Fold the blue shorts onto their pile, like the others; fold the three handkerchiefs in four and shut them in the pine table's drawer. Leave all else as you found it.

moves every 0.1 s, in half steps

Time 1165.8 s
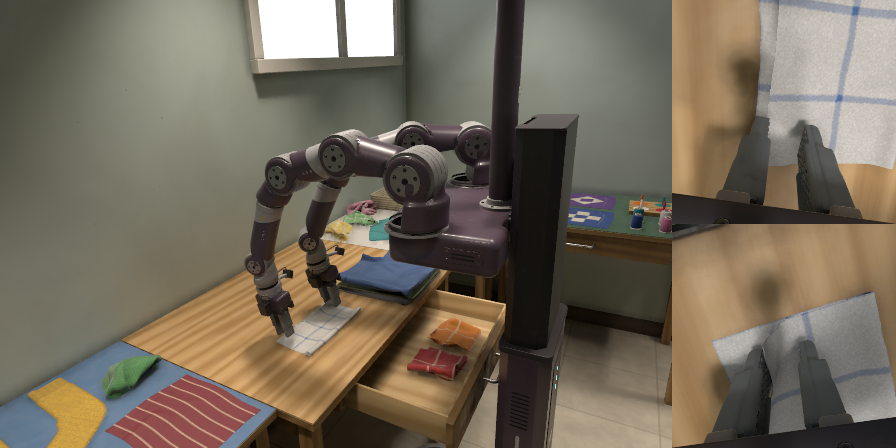C519 R486674560524597507576486437031e509558551 L453674520520598503576486436031e469555502

R492496506495500494500 L492496506495500494500
R489498510496500497506 L488496508498500496506
R485498510497500499500 L488498508499500498500
R487498509499500498504 L487496511497500499504
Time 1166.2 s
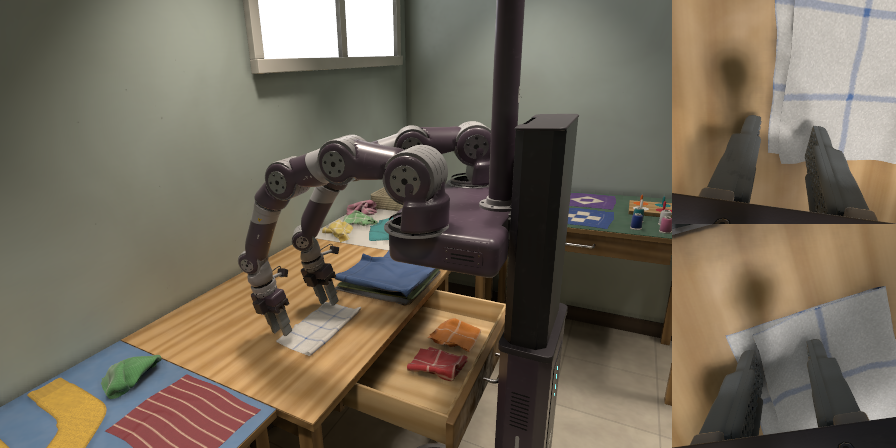C519 R483673562526596504576482437041e509562553 L450673522523597501575482437041e469558503

R485496510 L487496511
R484492513500500500503 L486492512500500500500
R482484513502500504500 L484484513504500503500
R479476515505500506500 L482476513505500506505
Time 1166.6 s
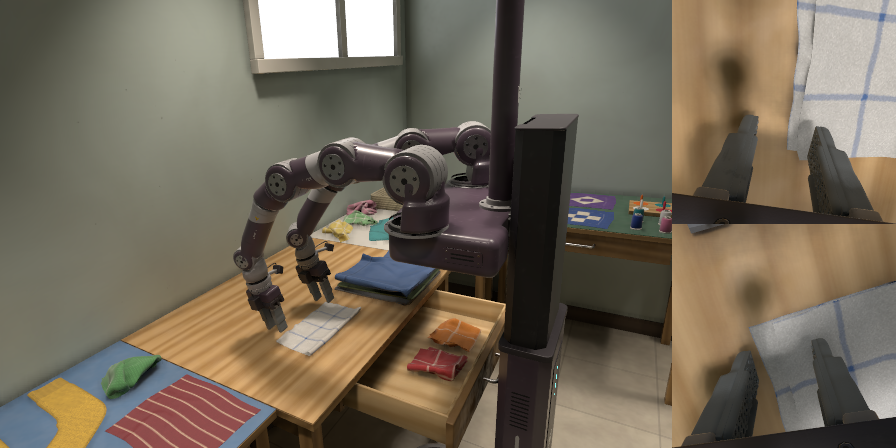C519 R479672564526596505576483437043e509563554 L446672524523597501575483437041e469559503

R480468514506500508500 L486470512505500506500
R486464512505502506503 L488464508505500506500
R492466506504508507500 L491464504504502507500
R496468500503516510500 L496466500502506508500
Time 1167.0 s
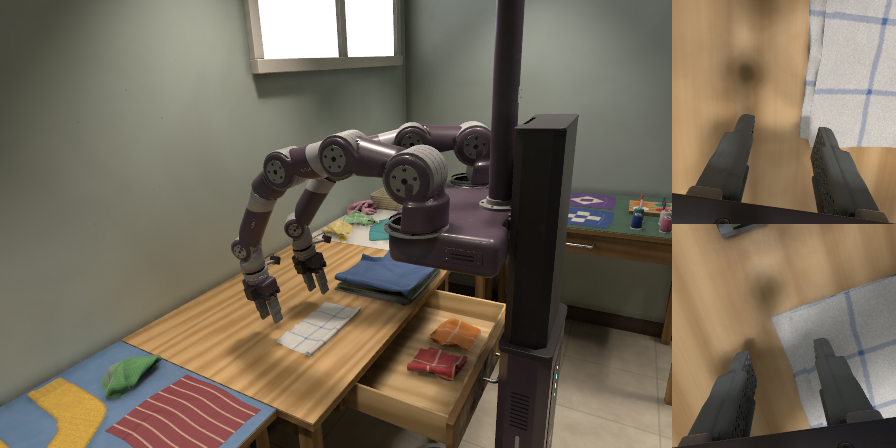C519 R475664567520598508574490433046e509556554 L443664526517598504576490435046e469552503

R500468496501522511500 L500468491500510509500
R504468491498526510503 L499466485498512510500
R504468487498528510500 L498466479498512510500
R505468484499530512500 L498466474497512508500
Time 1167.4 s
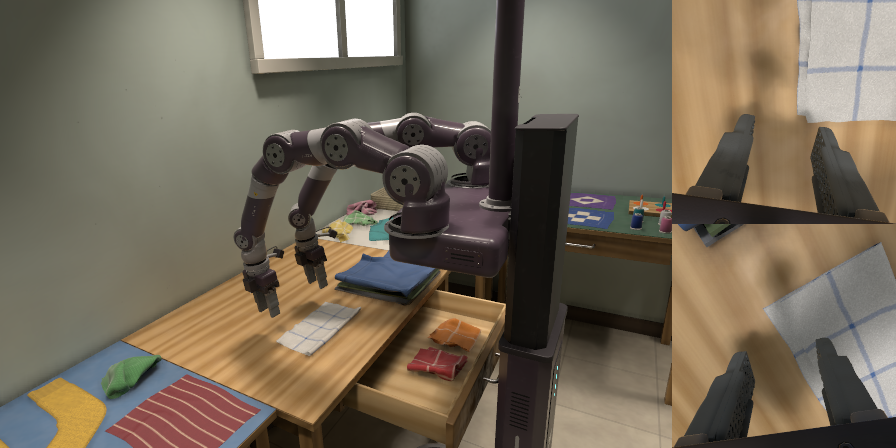C519 R475658565513599504559496420049e509546555 L442657522510599503570495429046e470543502

R504470482497528513500 L498468470497510508500
R505472479496528511500 L498468470497510508500
R505476479498528510500 L498468470498512510500
R505480479498528510503 L500468469498512510500
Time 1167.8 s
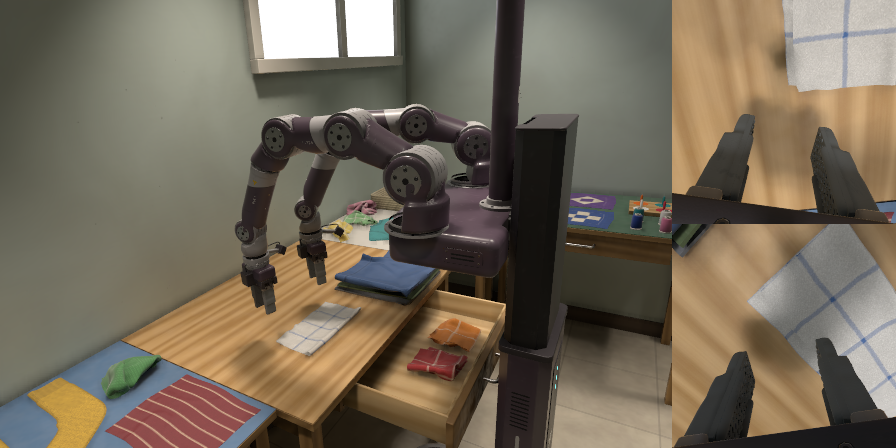C519 R475652560505600501541499409049e511537553 L441651516503600501564499423046e471534499

R505486479498528510500 L502470468497512508500
R505492479497530508500 L503474470498512505500
R504496480500530504500 L504474471499512503500
R504498480501530502505 L508474471498512501500
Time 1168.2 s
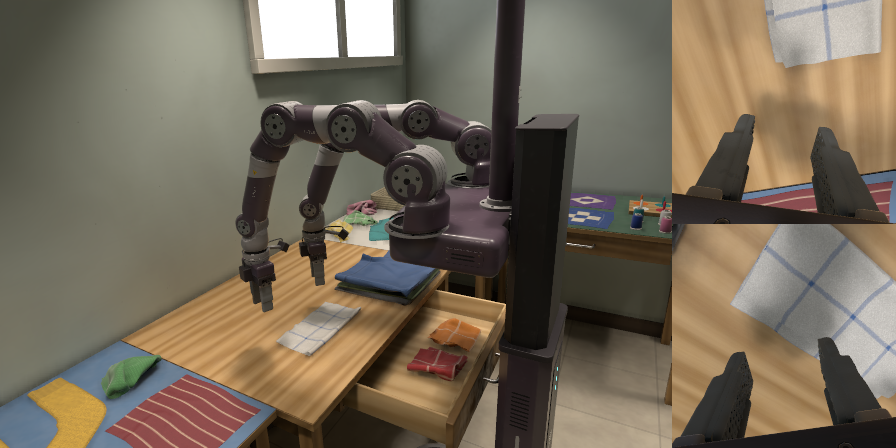C519 R476651556500600500519501402054e512533551 L442645509500600501557501418046e472526495

R506500477500530500500 L508476471498512501500
R505500475498530501500 L510476470497512499500
R505500475498530501500 L511476468499512498500
R503500474500530500500 L511476468500512500500
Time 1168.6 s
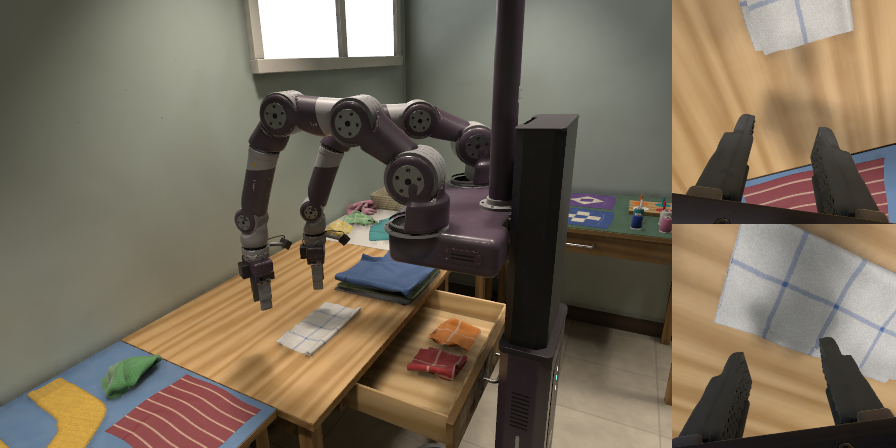C519 R476652550500600500496500400054e511533548 L443640502500600500548500413046e473521491

R502500472500530500500 L513478467500510500500
R503500470500530500503 L515478468498512501500
R503502470500530500500 L515478468498512501500
R503504470498530501500 L517478467499512498500
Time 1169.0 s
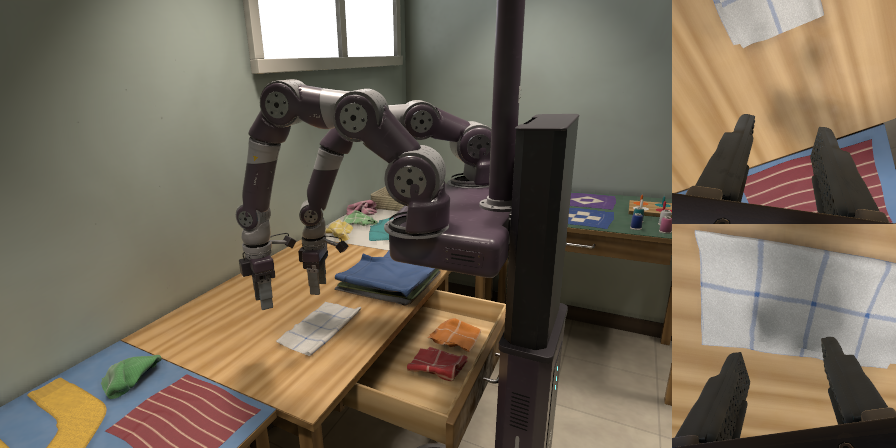C519 R476652544500600500473500404057e511533543 L446636495499600500540500409046e474515486

R502506468498530501500 L518480464499512498500
R501506466500530500500 L518482464500512500500
R502506468500528500500 L517484467498510501500
R502506472498524501500 L515486472498510501500
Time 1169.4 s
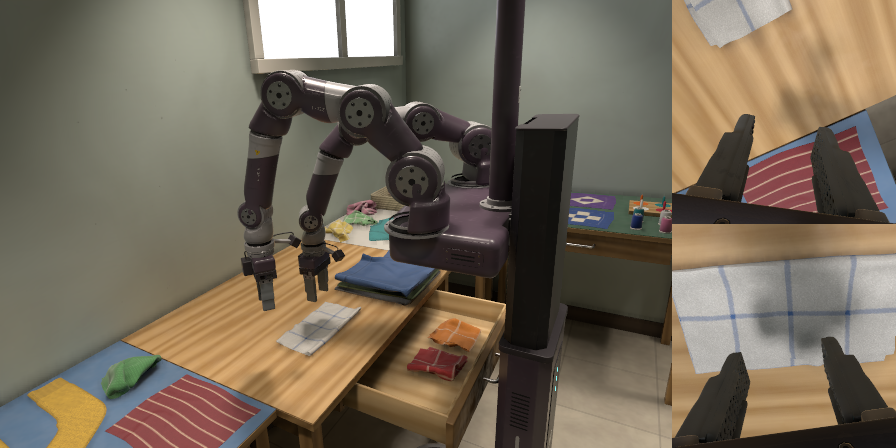C519 R476654536500600500452500412057e511535538 L449632487500600500532500405046e476511481

R501504479498518501500 L513490480499508498500
R503504487500512500500 L511492486499504498500
R504502494
hold
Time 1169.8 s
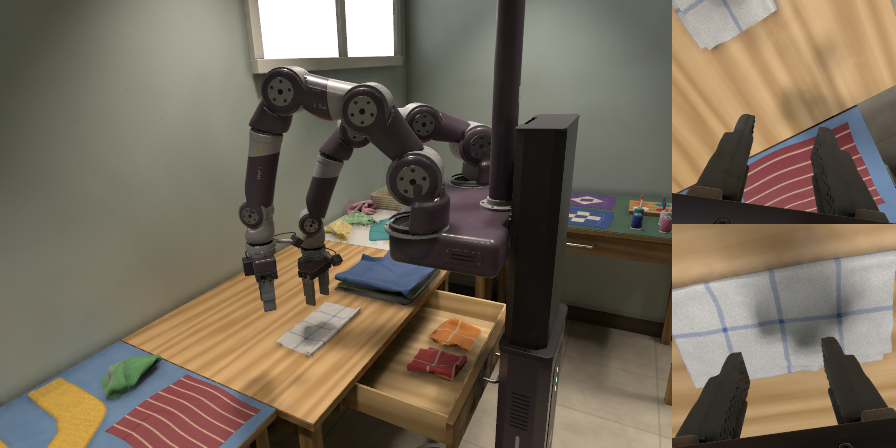C519 R476655534500600500446500416057e511536536 L451631485500600500530500404046e477509479

hold
hold
R503512501
R503528501
R501544502
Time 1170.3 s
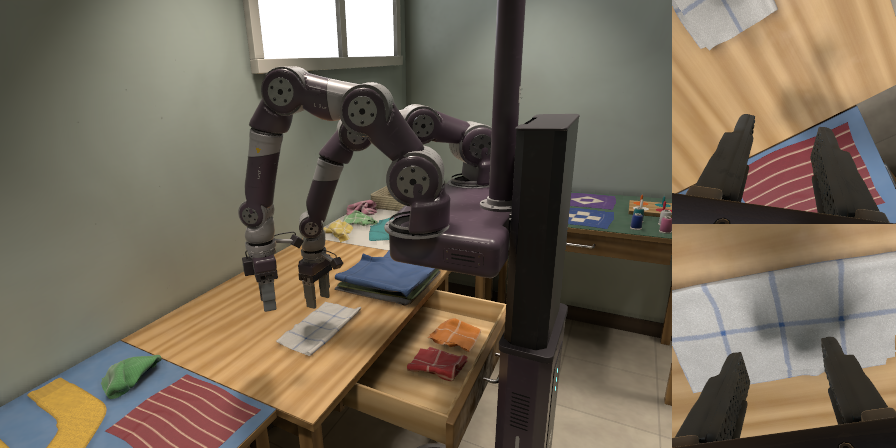C519 R476658534500600500446500416057e510539536 L451631485500600500530500404046e476509479

R502554504
R502554504
R503546501
R503538501
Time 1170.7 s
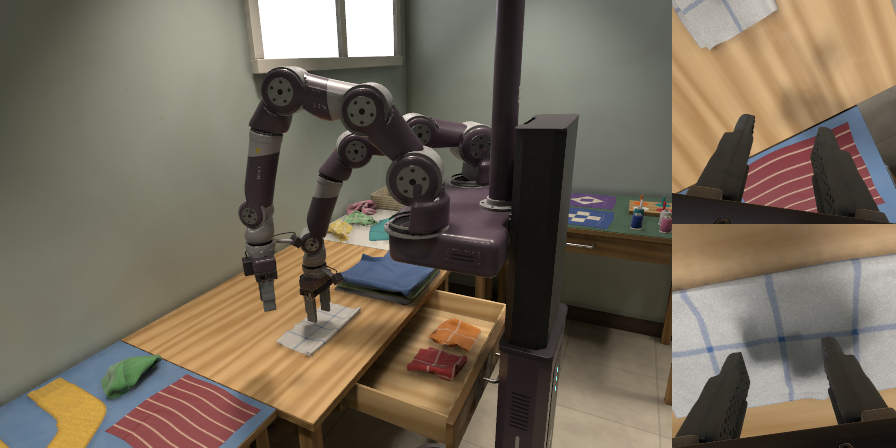C519 R476670534501600500446500416057e509550536 L451631485500600500530500404046e476509479

R503530501
R503524501
R503520501
R503516501
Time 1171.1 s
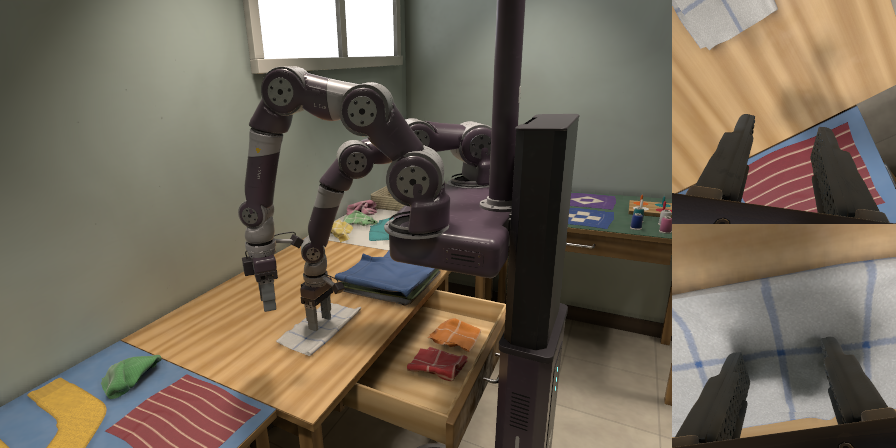C519 R476676534500600500446500416057e509557536 L451631485500600500530500404046e476509479

R503512501
R502510499
R502506499
hold
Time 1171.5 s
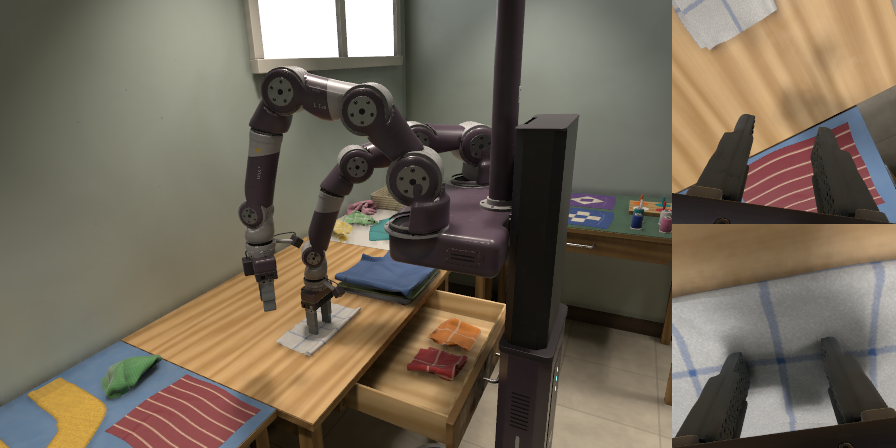C519 R476678534500600500446500416057e509559536 L451631485500600500530500404046e476509479

R503500501
hold
hold
hold
R503500501500500500490
R503500501500500500490
R503502501500500500490
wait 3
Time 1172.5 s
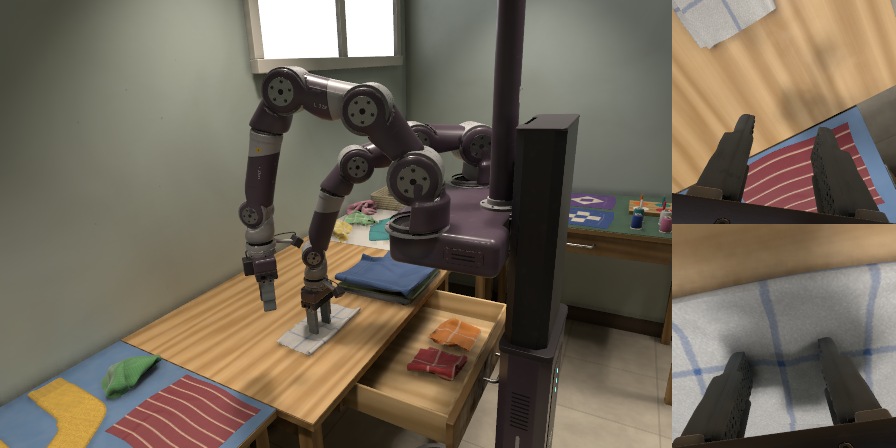C519 R476679534500600500446500416048e509559536 L451631485500600500530500404046e476509479

R503502501500500500503
hold
R503502501500500500490
R503502501500500500490
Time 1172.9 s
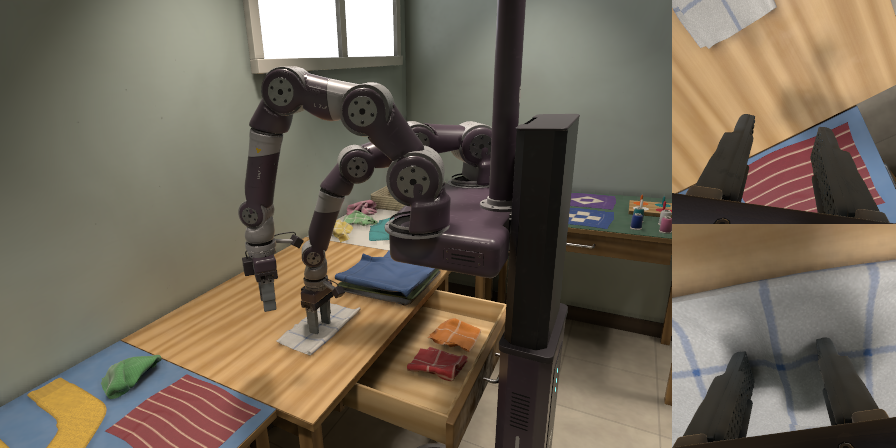C519 R476678534500600500446500416041e509559536 L451631485500600500530500404046e476509479

hold
hold
R504502500500500500493
hold
hold
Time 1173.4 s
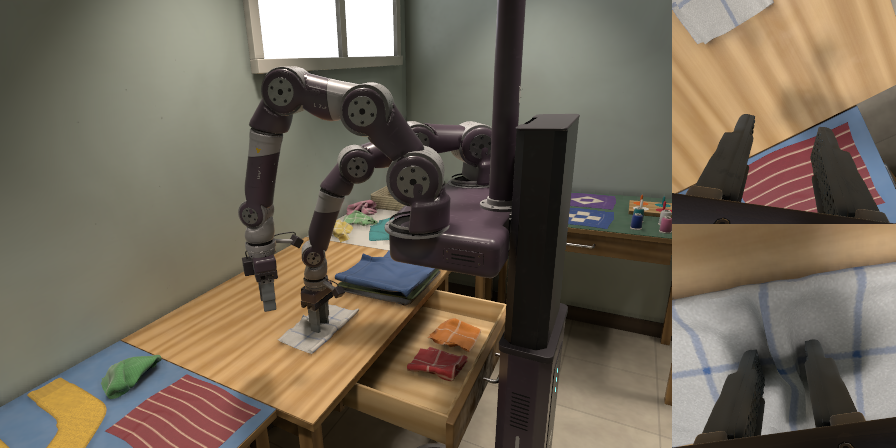C519 R476679534500600500446500416034e509559536 L451631485500600500530500404046e476509479

hold
R503502501500500500491
hold
hold
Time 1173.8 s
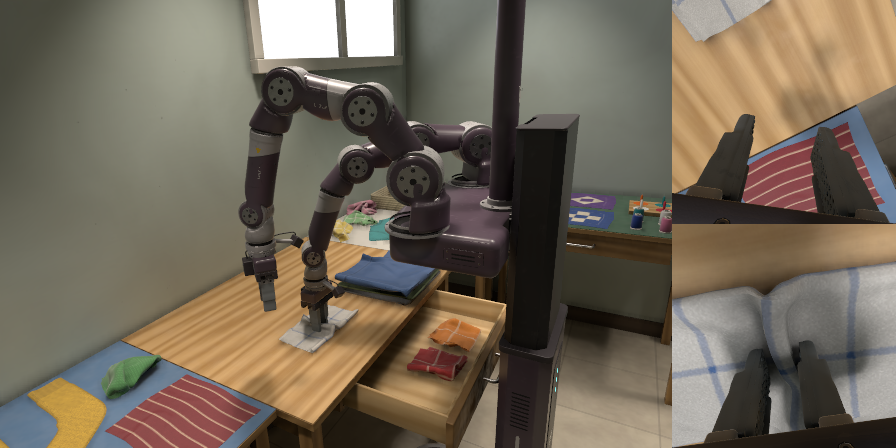C519 R476678534500600500446500416025e509559536 L451631485500600500530500404046e476509479

hold
R504502503500500500493
hold
hold
hold
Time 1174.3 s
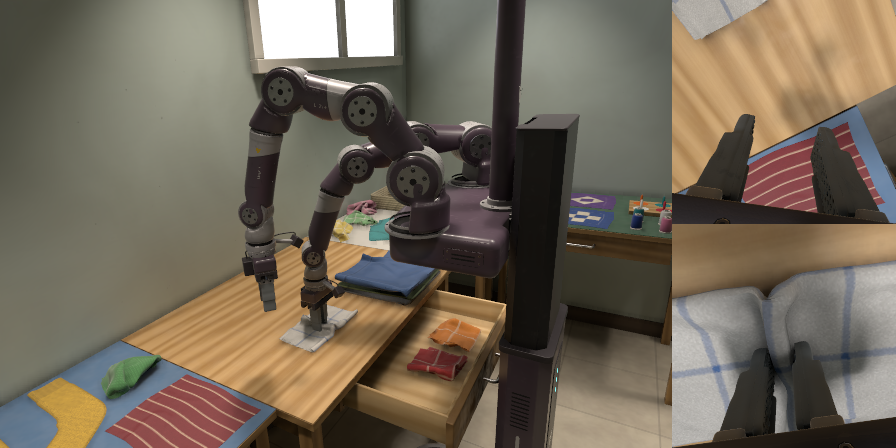C519 R476678534500600500446500416019e509559536 L451631485500600500530500404046e476509479

R504502500500500500491
R504502500500500500491
hold
hold
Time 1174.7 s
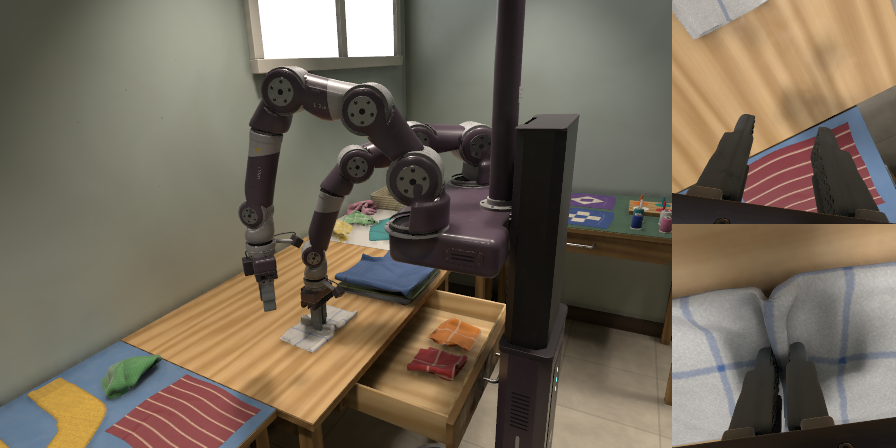C519 R476678534500600500446500416012e509559536 L451631485500600500530500404046e476509479

R504502500500500500494
R504502500500500500494
R505502502500500500495
R505502502500500500495
R505502502500500500495
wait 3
R503498501
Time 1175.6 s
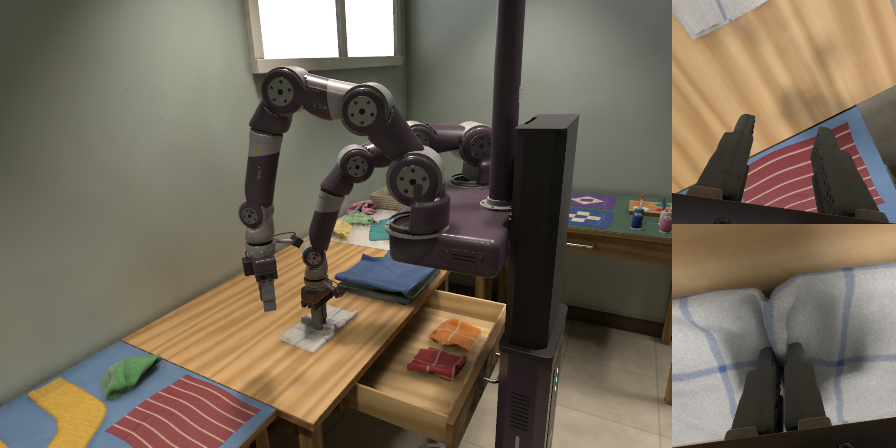C519 R476678534499600500446500416009e509559536 L451631485500600500530500404046e476509479

R503492501
R503484501
R504480500
R503476501
